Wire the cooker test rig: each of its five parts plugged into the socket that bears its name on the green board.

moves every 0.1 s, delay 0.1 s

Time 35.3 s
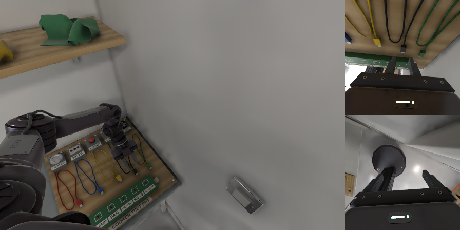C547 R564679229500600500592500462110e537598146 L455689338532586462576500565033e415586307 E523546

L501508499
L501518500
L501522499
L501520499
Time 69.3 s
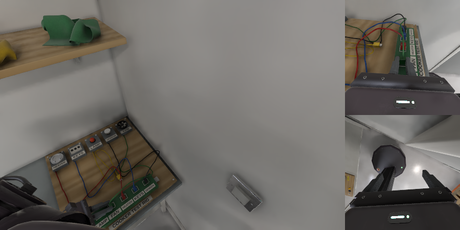C546 R564679230500600500592500462110e537599149 L438693299568550554562500422017e389586278 E523546

L502498501
hold
hold
hold
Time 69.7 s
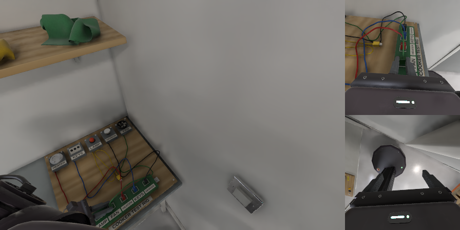C547 R564679229500600500592500462110e538599147 L439692297566553552562500422017e388583277 E523546

hold
hold
L501498501501500500517
hold
hold
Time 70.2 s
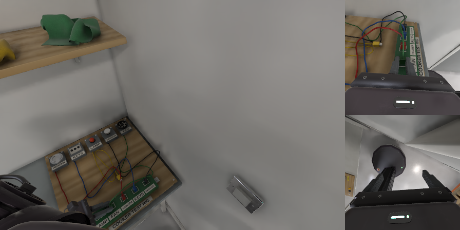C547 R564679229500600500592500462110e537599147 L439692298566554552562500422017e388583277 E523546

hold
hold
hold
L498497496498499500500
L492492492496497500500
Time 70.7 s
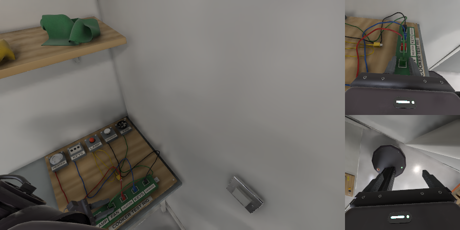C547 R564679229500600500592500462110e537599147 L439692298566553553562500422034e388583277 E523546

L488488491492494501500
L486485493486490501500
L487486500481485501500
L492490508477482502500
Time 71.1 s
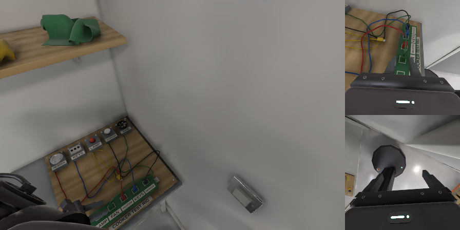C547 R564679229500600500592500462110e538599147 L434687295561560551569491429034e385574278 E523546

L497493514475481502495
L499494517474481502500
L502496521474481503500
L506499527474481503500
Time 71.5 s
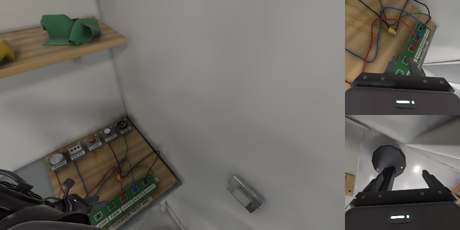C547 R564679229500600500592500462110e537599147 L431684301546579541586472459034e383556277 E523546

L509501530474481502500
L510502532473481502500
L511501532473481503500
L511500532473481503500
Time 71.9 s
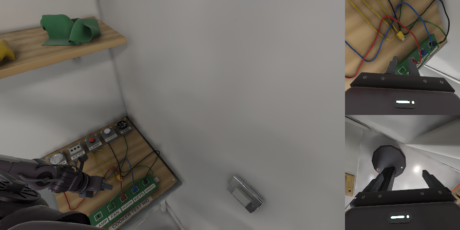C547 R564679229500600500592500462110e537599147 L434684314534592518594465498029e383553278 E523546

L510501527473480503500
L509502521474480503500
L507502515474481503500
L505503510473481503500
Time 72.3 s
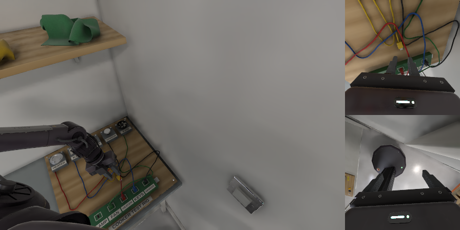C547 R564679229500600500592500462110e537599147 L439685327530595490589476538029e389568286 E523546

L504503506476483503500e531527528
L504502504482487502500
L502500502489492502500
hold
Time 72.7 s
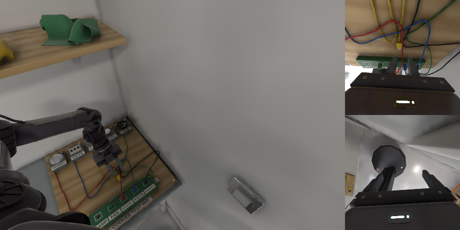C547 R564679229500600500592500462110e537599147 L441686331533588466576497565029e401581297 E523546

hold
hold
hold
L495494499501500500500
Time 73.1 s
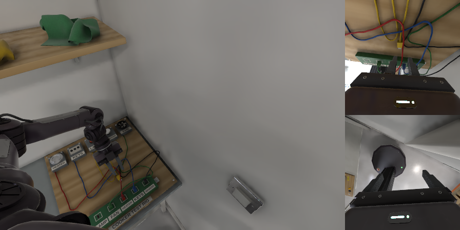C547 R564679229500600500592500462110e537598147 L441686331533587463574500567029e403582299 E523546

L488490498502500501500
L481494493502500502500
L477501488502500502500
L482512489502500502500
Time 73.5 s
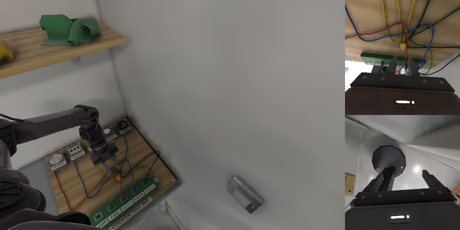C547 R564679229500600500592500462110e537599147 L436684330532588465574500567029e399579296 E523546

L491521493502500501500
L500525497
L506522501501499501500
L514513505
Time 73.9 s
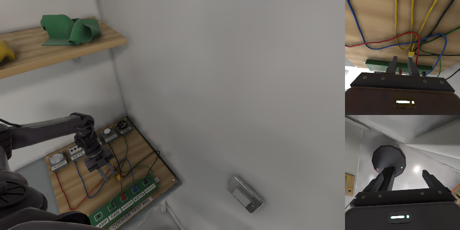C547 R564679229500600500592500462110e538599147 L431692328530589467574500567029e399581296 E523546

L518506506
L514504504
L508506501
L504508500
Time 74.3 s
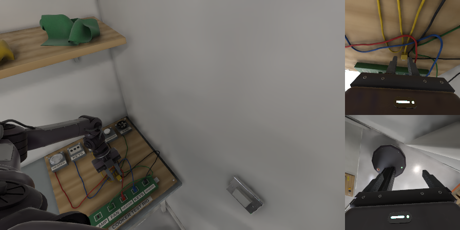C547 R564679229500600500592500462110e537599147 L437696330530590468574500568029e403585298 E523546

L501507499
L501504499
hold
hold
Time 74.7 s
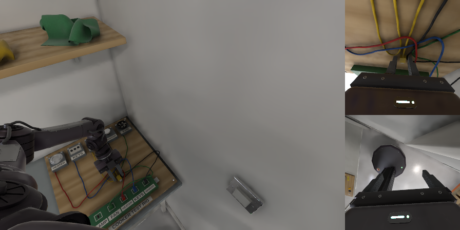C547 R564679229500600500592500462110e537599147 L438700330530590467574500568029e405587299 E523546

L500498499501500500471
hold
hold
hold
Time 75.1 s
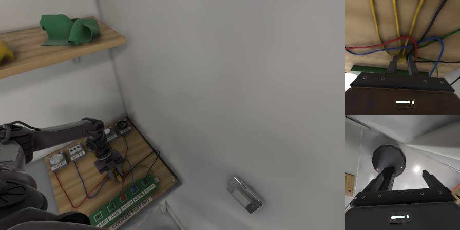C547 R564679229500600500592500462110e537599147 L437700330530590468574499567029e405587298 E523546

hold
hold
hold
hold
L504497494501501500500
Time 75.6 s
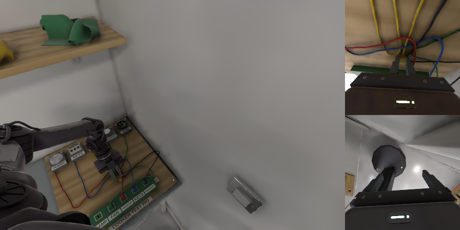C547 R564679229500600500592500462110e537599147 L437700330530590468574499568017e405587298 E523546

L507492491503502500500
L506484491508506499500
L503475493515510498500
L498469492520514498500
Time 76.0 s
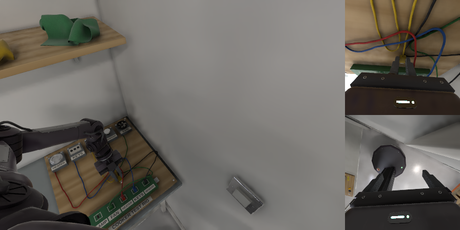C547 R564679229500600500592500462110e537599147 L439696328529592472577495564017e399583295 E523546

L494466490524517498500
L492468486525519497500
L490473481525519497500
L487482474525519497500
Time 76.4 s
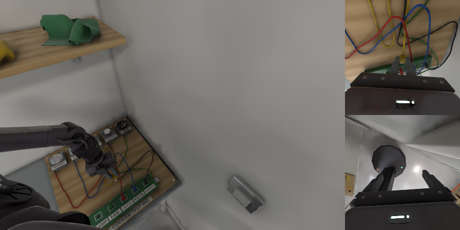C547 R564679229500600500592500462110e537599147 L437683324527596498589475537017e386563283 E523546

L484489467525519497500
L482492464526518497500
L481493464526518497500
L482495466526518497500
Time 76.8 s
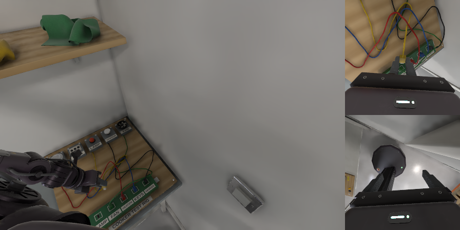C547 R564679229500600500592500462110e537599147 L430677311534591525594465499017e383544275 E523546

L484498468527519497500
L492505473527519498500
L500512478526519498500
L505517480526519497500
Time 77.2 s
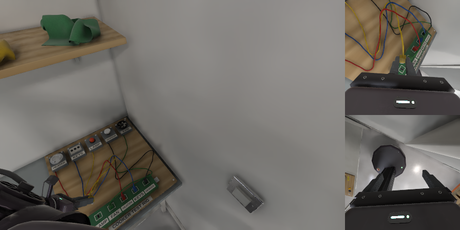C547 R564679229500600500592500462110e538599148 L423677297547575546587470460017e383551277 E523546

L507518481526518497500
L507518484524516498500
L506516488521514498500
L505512493515510499500e509536483
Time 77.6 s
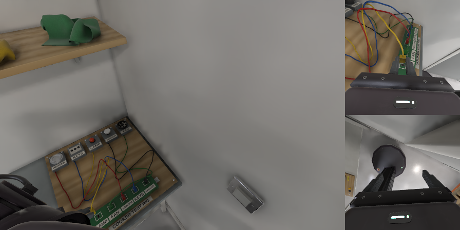C547 R564679229500600500592500462110e538599147 L425685289564553555570489430017e386579275 E523546

L503508497509506500500e504519486
hold
hold
L500499502500500500500
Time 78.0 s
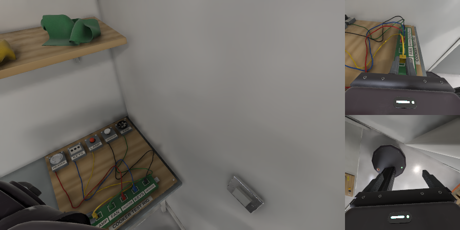C547 R564679229500600500592500462110e538599148 L426689287570544556562500421017e389589270 E523546

hold
L501500500
hold
L503502501
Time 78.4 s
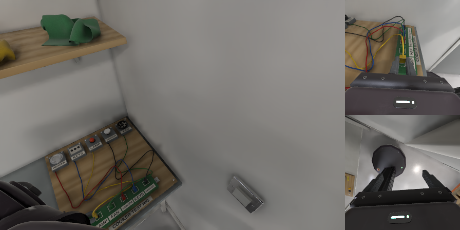C547 R564679229500600500592500462110e538599147 L426689287571544555562500421017e389589270 E523546

L504504502499500501500
L504505503
L504506502e500502495
L503508501e500504492
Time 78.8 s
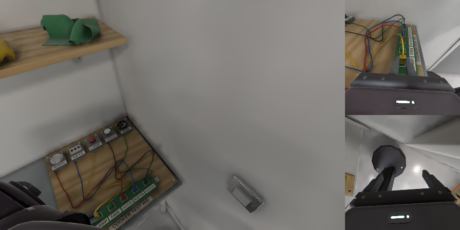C547 R564679229500600500592500462110e538599148 L427690288570545555562500421017e389590270 E523546

L502511500
L502513500
L501515500
L501513500
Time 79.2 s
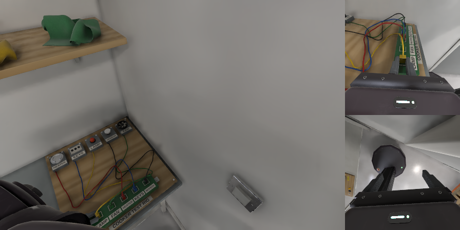C546 R564679230500600500592500462110e538599148 L427693289571543556562500421017e390593268 E523546

L501513500497499503500
hold
hold
L501505500e495491501
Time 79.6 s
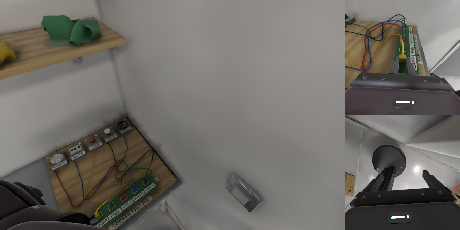C546 R564679230500600500592500462110e537599149 L426693289571541557562501422017e390595267 E523546

L502499500e491484502
L502498500
hold
hold
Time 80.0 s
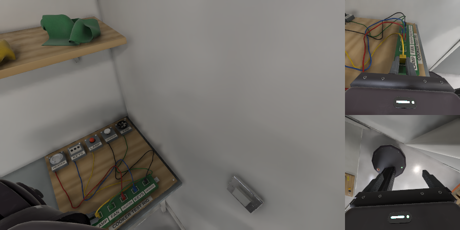C547 R564679229500600500592500462110e538599147 L427693288570545556562500422017e388590266 E523546

hold
hold
hold
L502498500500500499517
hold
